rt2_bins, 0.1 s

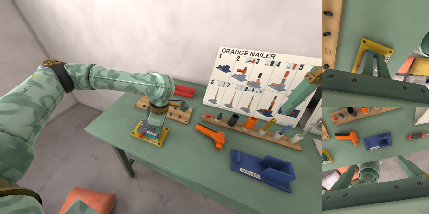R 469 -200 279, -1 -1 -100, 0 -100 1, 110. L 462 155 48, -1 1 -100, -99 -15 1, 12. Base. Head 24 43. Camera 200 33 448, 67 29 -69, 40 -92 0

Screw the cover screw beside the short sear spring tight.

0 128 128 128 128 128 128 0 129 128 128 128 127 169 228 128 128 128 128 128
